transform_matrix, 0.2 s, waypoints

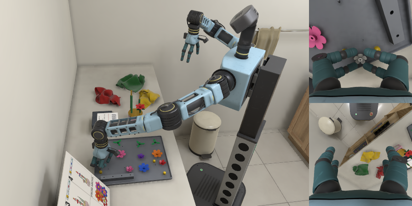R 344 -51 1189, 0 0 -100, 0 100 0, 112, tips 19 -66 131, 19 66 131, -19 66 131, -19 -66 131. L 425 642 859, 0 0 -100, -15 99 0, 11, tips 19 14 109, 19 -13 109, -19 -14 109, -19 13 109. Base. Camera -180 1256 1855, 40 -70 -59, -85 -53 6
right matrix: -1.000 0.000 -0.001 0.344 0.000 1.000 -0.002 -0.051 0.001 -0.002 -1.000 1.189; gripper: 0.112; thumb: 0.019 -0.066 0.131; index: 0.019 0.066 0.131; middle: -0.019 0.066 0.131; ring: -0.019 -0.066 0.131
left matrix: -0.989 -0.149 0.004 0.425 -0.149 0.989 -0.001 0.642 -0.003 -0.002 -1.000 0.859; gripper: 0.011; thumb: 0.019 0.014 0.109; index: 0.019 -0.013 0.109; middle: -0.019 -0.014 0.109; ring: -0.019 0.013 0.109
base: 0.000 0.000 0.000

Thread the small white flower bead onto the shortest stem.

right matrix: -1.000 0.000 -0.001 0.345 0.000 1.000 -0.001 -0.051 0.001 -0.001 -1.000 1.189
left matrix: -0.987 -0.158 0.003 0.426 -0.158 0.987 -0.002 0.642 -0.002 -0.003 -1.000 0.841; index: 0.019 -0.013 0.110; middle: -0.019 -0.013 0.109
